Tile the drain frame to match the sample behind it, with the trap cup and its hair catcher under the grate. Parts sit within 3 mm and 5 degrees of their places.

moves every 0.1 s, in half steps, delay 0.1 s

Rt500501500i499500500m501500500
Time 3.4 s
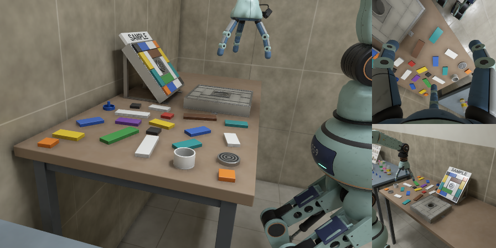C520 R543522465499600500504500400142t500418647i571541647m429541647e625432455

R498502492t500512500i490494500m510494500
R495508478500498500500
R491516455499492498500t500511499i491495499m509495499
R486522433500486500500t500507499i491495499m509495499
R483530414500480500500t500506500i490495500m510495500
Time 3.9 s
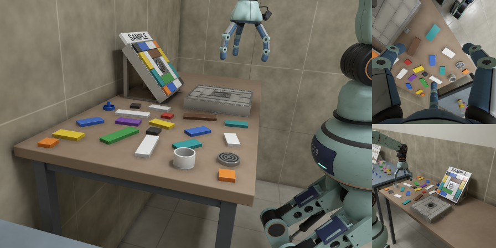C520 R542525458500600500508500400122t500431647i560534647m440534647e624432456

R480536398500476500500t500505500i490494500m510494500
R478538390498472501500t500506500i489494500m511494500
R477538388498468501500t500507500i490494500m510494500
R477538388498466501500t500508500i490494500m510494500
R478538386497464499500t500508500i490494500m510494500
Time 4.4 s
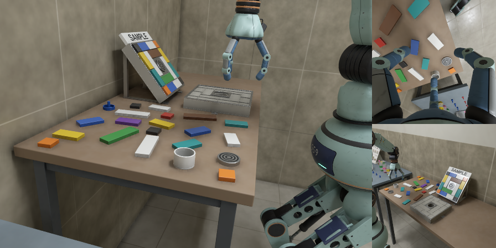C520 R536535427500600501536501407089t500442647i543525647m457525647e610435452

R476538387497464499500t500508500i490494500m510494500
R476540387498464501500t500509500i490494500m510494500
R476542387498466501500t500510500i496497500m504497500
R478544390498466501500t500512500i496497500m504497500
R480558400496468502500t500512500
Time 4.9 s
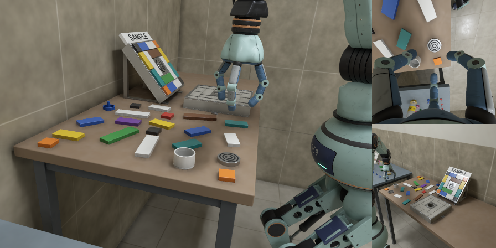C520 R530545399500600501562501421064t500455647i533519647m467519647e597442441

R481574409496470502500t500503500i493496499m507496499
R485582431497474499500t500509498i484491495m516491495
R492584457497480499500t500504499i495498499m505498499
R495570482498488501500t500502500i504503501m496503501
R497550495498494501500
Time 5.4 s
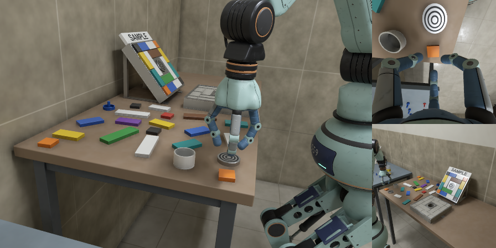C520 R527567380501600501579500439043t500466646i524514645m476514645e583456425

R500528500
hold
hold
R500500500
hold
R498514501
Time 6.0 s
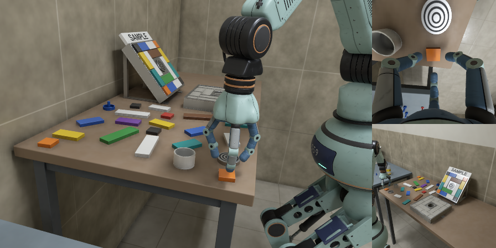C520 R527571380500600500580500440053t500465646i530517646m470517647e582457424

R497536504501498502500
R497546504
R498542501
R500528500
hold
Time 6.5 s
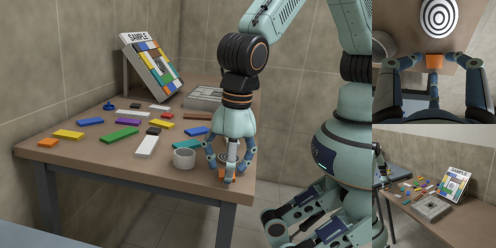C520 R526579380500600500580500440054t500465646i530517647m470517647e578461422

hold
Rt500506500i494497500m505497500
Rt500511500i490494500m510494500
Rt500511500
Rt500511500i490494500m510494500
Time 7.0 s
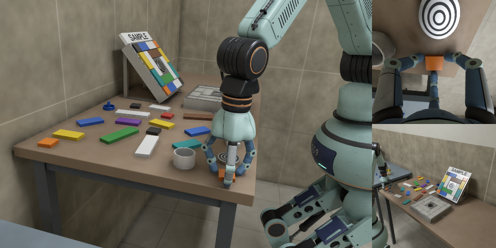C520 R526580380500600500580500440041t500472646i525515646m475514646e578461422

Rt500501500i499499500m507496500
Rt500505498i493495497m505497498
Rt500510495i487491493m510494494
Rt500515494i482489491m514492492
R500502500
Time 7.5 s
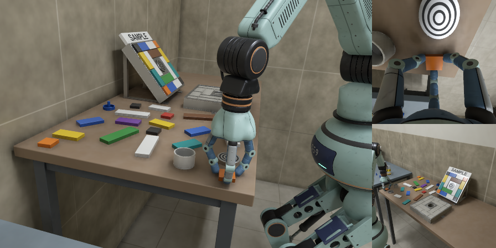C520 R526580380500600500580500440036t500473647i524515646m480511646e578461422

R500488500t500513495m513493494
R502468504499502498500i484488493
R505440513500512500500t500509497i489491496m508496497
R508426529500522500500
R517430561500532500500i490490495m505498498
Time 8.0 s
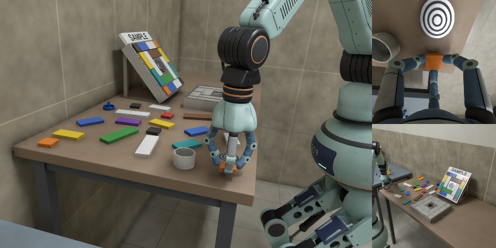C520 R527573381500600500578500437034t500474646i523515646m482510645e581458424

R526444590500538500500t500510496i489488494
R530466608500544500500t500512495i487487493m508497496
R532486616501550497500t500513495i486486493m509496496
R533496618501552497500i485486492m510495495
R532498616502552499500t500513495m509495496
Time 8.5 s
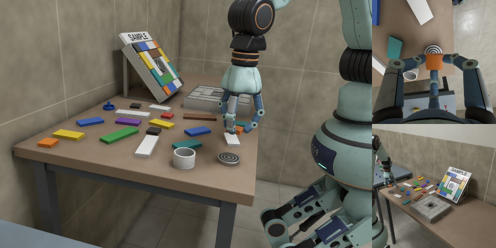C520 R533561406500600499549500413033t500474646i523515646m482511645e593444440

R533500618502554499500i485485492
R533500618502556499500
R533500618502558499500
R534500620502558499500
R533500618502556499500i486485492
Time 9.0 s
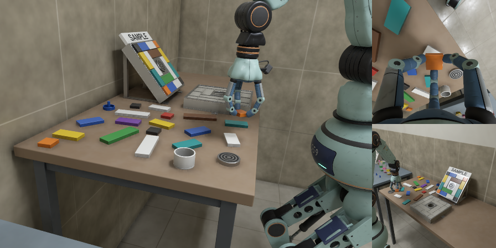C520 R543560441500600499494499400033t500474646i523514646m483510645e605437454

R532500616502554499500
R532500616504552498500
R531500619504550498500i486485492m508496497
R533502618502546499500
R531504614502542499500
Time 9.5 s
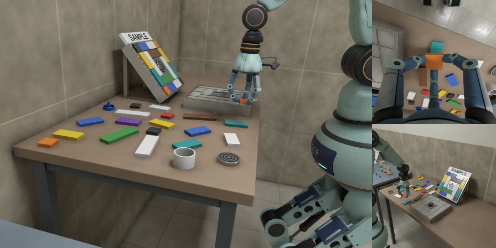C520 R551560470500600499451499413033t500474646i524514646m483510645e610435458

R528508603504534498500
R522512583504524498500m506496497
R515518555502514499500
R506518530502506499500
R502512513t501512495i488486493m503498498
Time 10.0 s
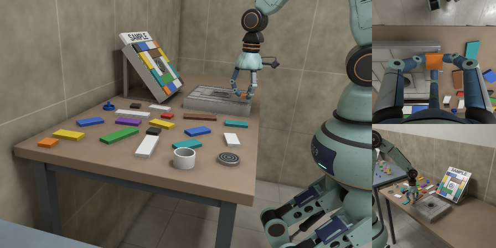C520 R558563494500600499429499430033t500474646i524514646m483510645e607436464

Rt501510497i491488495m501500500
hold
Rt501511496i489487494m501499500
hold
hold
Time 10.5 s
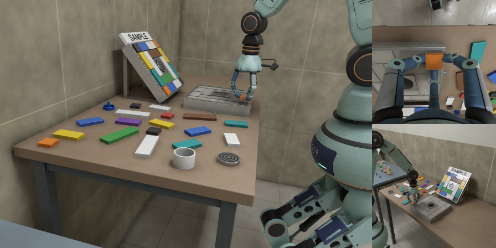C520 R558565496500600500428500430035t500473647i524514646m482511646e606437465

hold
R496508502t501512495i488486493m502498499
R495518503t501513495i487486493m503498499
R495520503t501513495
R498516501501500502500t501512495
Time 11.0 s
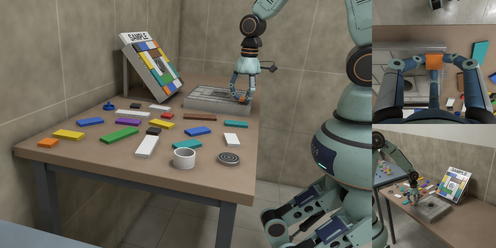C520 R557567497500600500428500430034t500473646i524514646m482511645e603438466

R502510499t501512495
Rt501512495
Rt501512495
Rt501512495
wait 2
Rt500506498i493492497m501499499
Rt500500501i499500500m501500500
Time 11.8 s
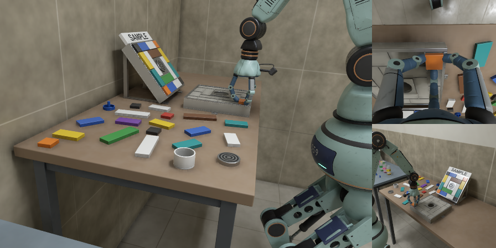C520 R557569496500600500428500430034t500473646i524514646m482511646e603438466

Rt500498500i502501500m498501500
Rt500496500i504502500m496502500
Rt500497499m496502500
hold
Rm495503501
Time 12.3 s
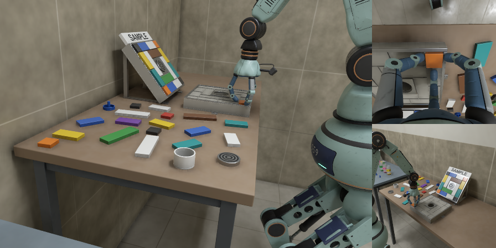C520 R557569496500600500428500430042t500469646i527516647m478512646e603438466

hold
R498492501m496503501
R497478499500502500500
R486468489500512500500
R467468474500528500500
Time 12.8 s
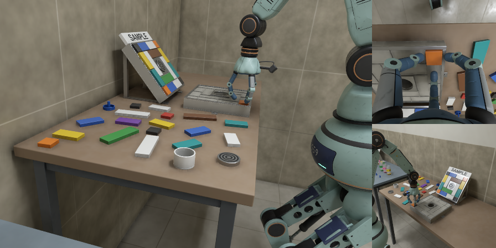C520 R556565496500600500426500433047t500469646i528516647m473516647e605437465

R447474462500546500500m499500500
R437484456500558500500
R436494454500562500500
R439498455498566501500
R441498458498566501500
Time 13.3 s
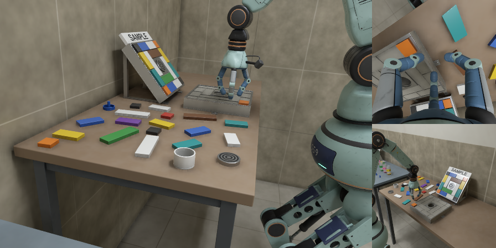C520 R542561485500600501404500474047t500468646i528516647m473516647e602438463

R444500461498566501500
R447500462501566502500
R449500461501566502500
R451500465498566501500
R451500465498566501500
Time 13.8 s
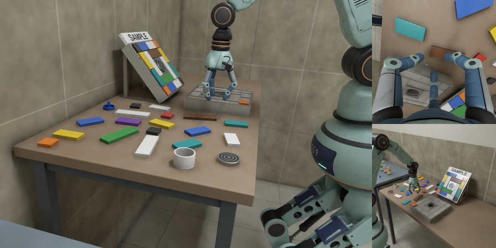C520 R527560474500600501406500535047t500468646i528516647m473516647e594442461

R451502465500566500500
R451502465501566502500
R452500464499564503500
R452500464499566503500
R451500466500566500500
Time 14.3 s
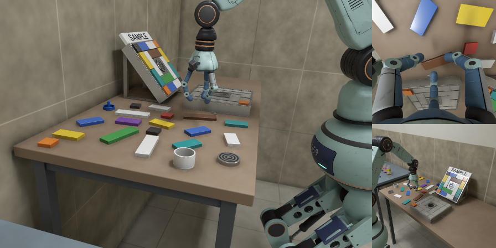C520 R513560464500600500445500583047t500468646i528516647m473516647e585447459

R449500465500564500500
R450500463501564502500
R449500461501566502500
R446500460498566501500
R443502459498564501500
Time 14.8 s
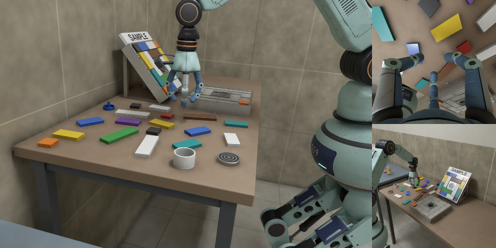C520 R498560452500600500510500599047t500468646i528516647m473516647e574456454

R442506457501564502500
R439510455501566502500
R440518457501562502500
R447530462500554500500
R461536473500538500500
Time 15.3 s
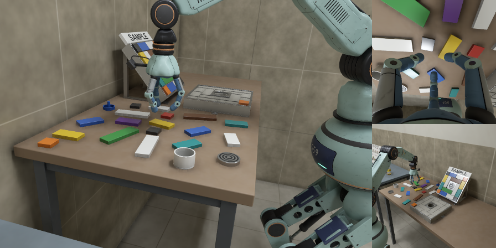C520 R484563442501600500560499580047t500468646i528516647m473516647e565467450

R479534486499522503500
R493524495499510503500
R500512500
hold
hold
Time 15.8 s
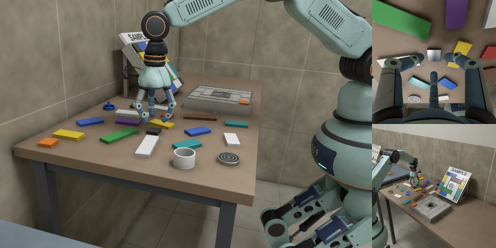C520 R480570439500600500571500570047t500468646i528516647m473516647e559475448

hold
R502524499500504500500t500496501i503501500m497502500
R502546499500506500500
R502550499t500497500i502501500
R500538500
R502520499
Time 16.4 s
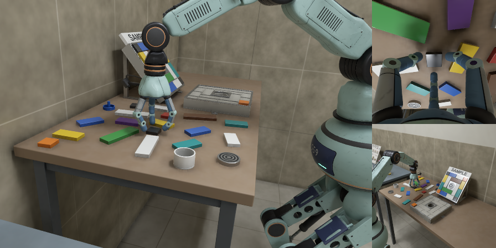C520 R480578439500600500573500568054t500465647i530517647m470517647e557478448

R500506500
hold
hold
Rt500505500i495497500m505497500
Rt500511500i490494500m510494500
Rt500511500m510494500
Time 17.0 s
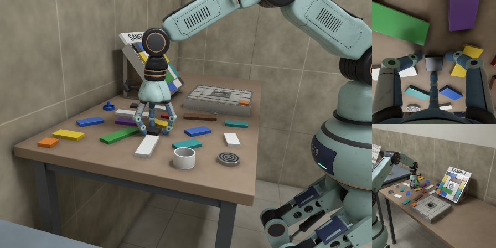C520 R480580439500600500573500568053t500466646i530517646m470517647e557479448

Rt500512500i490494500m510494500
Rt500501500i499499500m505497500
Rt500506497i492495496m506497497
R502506499t500510495i486491493m512493493
Rt500515494i481489491m515491492
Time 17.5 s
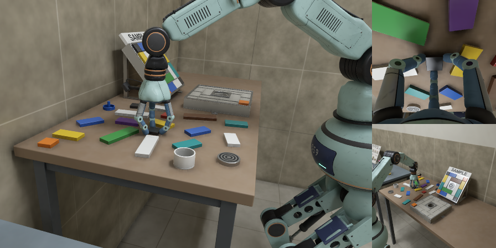C520 R480579439500600500573500568038t500472647i525515647m478513647e557478448

R500500500i483489492
R502486499t500513495i485488493m512493495
R504468503t500514495i487486493m509496496
R510442511t500510497i493488496m504499499
R519426524i493487496
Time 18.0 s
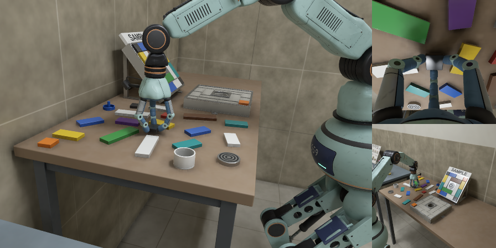C520 R480575439500600500573500569032t500474646i521516646m483510645e560474448

R543428550t500510496i492487495m504498498
R566442572i491487495m504497498
R578466586t500512495i490487494m504496498
R583486592t500513494i488486493m506496497
R584498594t500515494i487485492m507495496
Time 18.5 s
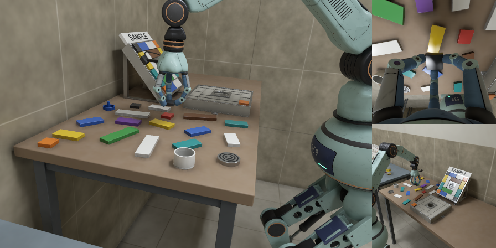C520 R493561454499600500573501569033t500473647i523514646m483511645e571459455

R585500596
R585500596t500514495m506495497
R584498594i488484493
R584500594502498499500
R584500594
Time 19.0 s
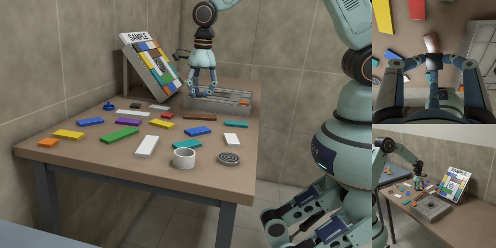C520 R516560480499600500573501569032t500473646i522513646m483510644e586447464

R585500596m504496498
R585500596
R584500594
R584500594
R584500594i488484492m503496499
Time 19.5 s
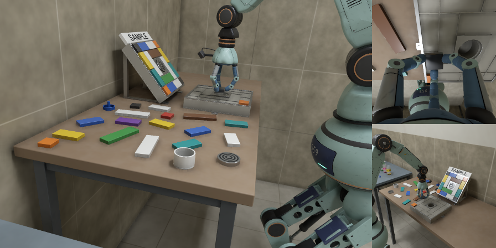C520 R542560509499600500572501569032t500473647i522513646m484510644e598442472

R585500596
R584500594
R581502593
R571508583
R560512570t501515494m502496499
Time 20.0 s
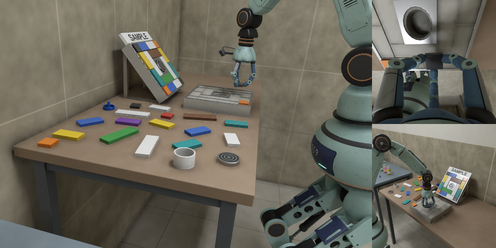C520 R562560532499600500572501569032t500473647i522512646m483510645e602441479

R540516547
R523518527
R508512512
R502504504
hold
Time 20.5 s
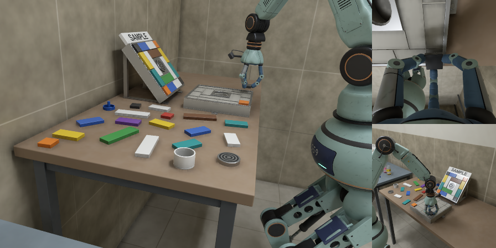C520 R572564544500600500572500569032t500472647i522513646m483509645e602443487

hold
Rt501516494i488485493m501497499
hold
hold
R504510498500504500500
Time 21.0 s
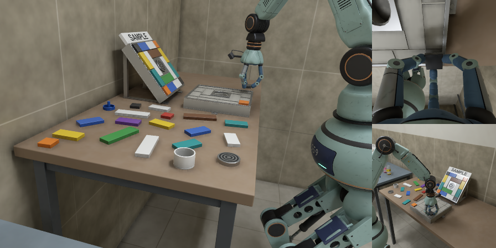C520 R572564544500600501572500569033t500472647i522514646m482509645e602443487

R508518498498506501500
R506520499
R503518501500502500500
R500512500
hold
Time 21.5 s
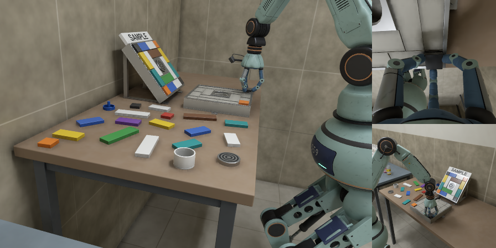C520 R573569544500600500574500567033t500472647i522514646m482509645e601445489

hold
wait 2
Rt500508497i494493497m501499499
Rt500499500i499500500m501500500
Rt500498500i502501500m498501500
Rt500496500i504501500m496502500
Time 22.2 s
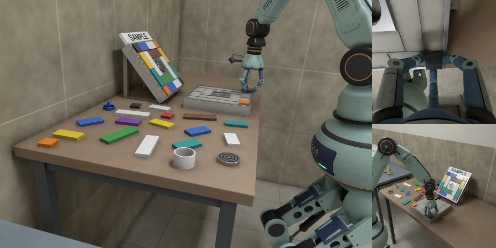C520 R573569544500600500574500567035t500471647i523515646m482509645e601445489

hold
hold
Rt500501500m495504501
Rt500501500m495504501
R500492500i501500500
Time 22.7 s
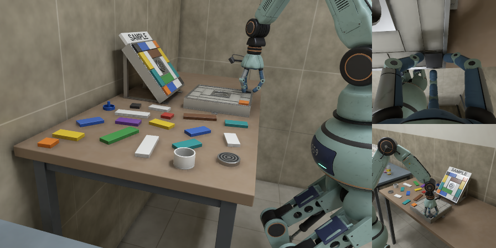C520 R573569544500600500574500567043t500468647i526516646m477512646e601445489

R499478498m497502501
R491468482500498500500
R477464455500494500500
R463470427500488500500m500501500
R449484405500484500500m500501500
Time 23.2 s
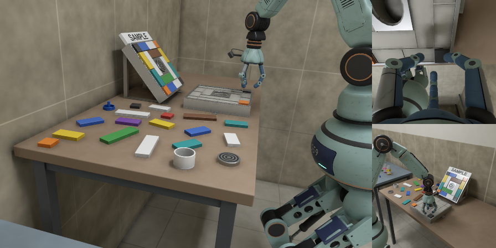C520 R570562537500600500572500569046t500469647i527516646m473515647e603442483

R444494394499480498500
R443498392499478498500
R443500392498476501500
R443500392498476501500
R442500390498474501500
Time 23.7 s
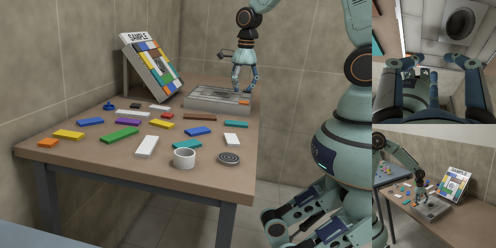C520 R555560508500600501557499582046t500469647i527516646m473516647e604438469

R442500390498474501500
R443500392496474502500
R440500391496472502500
R439502390498472501500
R442502390498472501500
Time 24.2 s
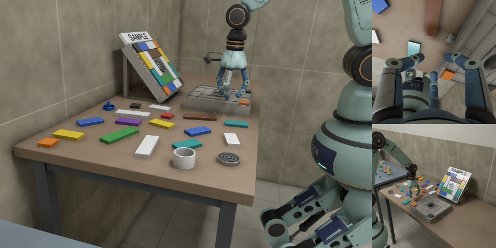C520 R539560478500600501535499594046t500469647i527516646m473516647e602438461

R442500390498472501500
R440500391498474501500
R440502391497476499500
R442502390497476499500
R442504390498476501500
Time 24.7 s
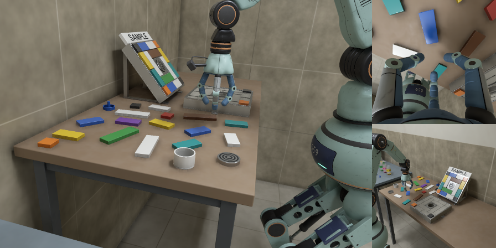C520 R524560448501600501511499599046t500469647i527516646m473516647e592443454

R442508390496480502500
R446518402496482502500
R455532420498484501500
R470540446498490501500
R485538471
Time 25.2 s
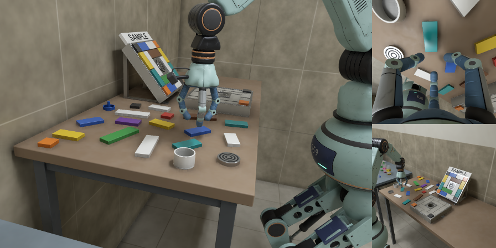C520 R510566421500600501493499600046t500469647i527516646m473516647e578454442

R495526491498498501500
R499512498
hold
hold
R497526499t500496500i503502501m497502500
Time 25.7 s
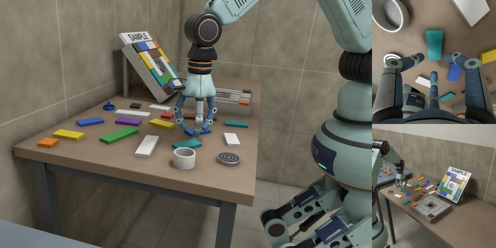C520 R509570420500600500492500600046t500469647i527516646m473516647e576456442

R496550500500502500500
R496550500i503502500
R498538501
R502520499
R502506499
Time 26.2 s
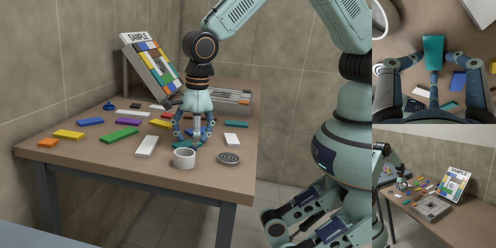C520 R509580420500600500493500600053t500465647i530518646m470517647e572461440

Rm499500500
hold
Rt500506500i496497501m505497500
Rt500512500i491494500m510494500
Rt500512500i490494500m510494500
Rt500513500i489494500m510494500
Rt500503499i497498499m503498499
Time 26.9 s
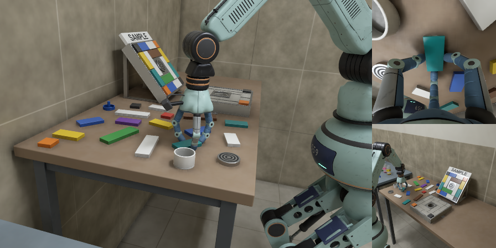C520 R509580420500600500493500600040t500473647i526515647m477514647e572461440

Rt500509496i488492495m511493495
Rt500515492i481488490m518489490
Rt500517492i478486489m520488489
R501502502
R501488502i480487490m518490490
